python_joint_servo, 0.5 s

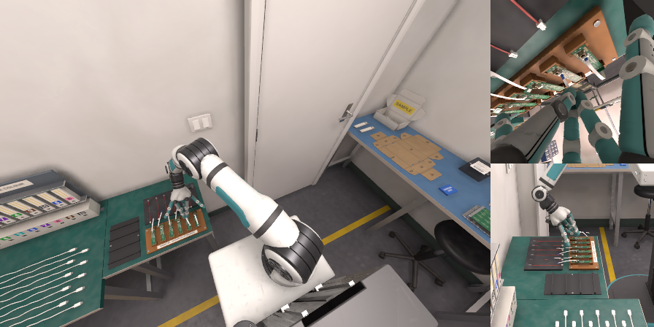R joints -25 69 71 23 77 -165, 467 298 868, -66 12 -74, -75 1 66, 0, tips 0 -5 150, 99 -32 140, 6 5 151, -6 5 151, -99 -32 140. Torso joints 790. Base. Camera 13 158 1731, 58 -26 -77, -40 -92 0
arm.servo_j([-0.437, 1.209, 1.247, 0.406, 1.338, -2.880])
arm.gripper.move(0.000)
arm.move_thumb(0.000, -0.005, 0.150)
arm.move_index(0.099, -0.032, 0.140)
arm.move_middle(0.006, 0.005, 0.151)
arm.move_ring(-0.006, 0.005, 0.151)
arm.move_little(-0.099, -0.032, 0.140)
torso.move(0.790)
base.move(0.000, 0.000, 0.000)

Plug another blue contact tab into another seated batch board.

arm.servo_j([-0.440, 1.209, 1.253, 0.409, 1.331, -2.881])
arm.move_thumb(0.000, 0.005, 0.145)
arm.move_index(0.104, -0.033, 0.137)
arm.move_middle(-0.002, -0.002, 0.147)
arm.move_ring(0.001, -0.001, 0.147)
arm.move_little(-0.104, -0.034, 0.137)
